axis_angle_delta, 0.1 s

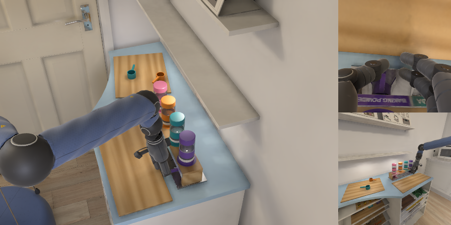R 732 -539 41, 16 6 -99, 5 100 7, 17, tips 0 -21 177, 15 19 178, -15 19 178. Camera 363 -1403 1152, 31 68 -66, 90 -43 -1

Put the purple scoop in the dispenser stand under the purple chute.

position: 0.2 0.0 0.0; gripper: 1.7; thumb: 0.0 0.0 0.0; index: 0.0 0.0 0.0; middle: 0.0 0.0 0.0
